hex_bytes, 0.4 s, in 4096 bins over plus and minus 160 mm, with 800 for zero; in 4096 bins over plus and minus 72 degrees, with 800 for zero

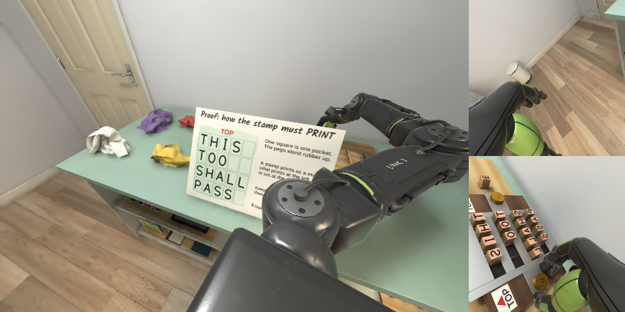R 411 406 621, 0 100 0, -14 0 99, 32, tips 15 23 124, 23 70 125, 7 70 125, -10 40 66, -22 39 59. L -571 240 -68, 0 100 0, 87 0 -50, 96, tips 15 12 123, 21 -106 124, 4 -106 125, -13 -107 122, -28 -104 102. Base. Head -60 40. Camera 466, 0 65 76, 100 0 0

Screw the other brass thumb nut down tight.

8068078267F37FF613AA48008008008008008008008008008008008008008008008007FC802800800800000800800800800800800800800800800800800800800800800800800800800
